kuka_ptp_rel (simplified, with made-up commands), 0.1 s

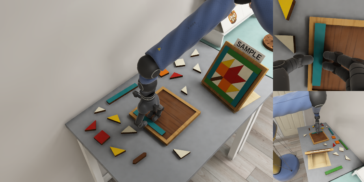R joints 106 19 -124 103 -59 8 -99, 733 -34 25, 1 1 -100, 2 -100 -1, 25, tips 0 -25 159, 15 23 160, -15 23 160. Torso joints 715. Base. Camera 203 460 1045, 52 -43 -74, -68 -73 -6

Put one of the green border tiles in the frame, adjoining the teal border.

PTP_REL {A1 0.38, A2 0.08, A3 0.22, A4 0.15, A5 -0.26, A6 0.33, A7 0.07}
GRIP(27.2)
SET_index({index_x 0.0, index_y 1.9, index_z 0.1})
SET_middle({middle_x 0.0, middle_y 1.9, middle_z 0.1})
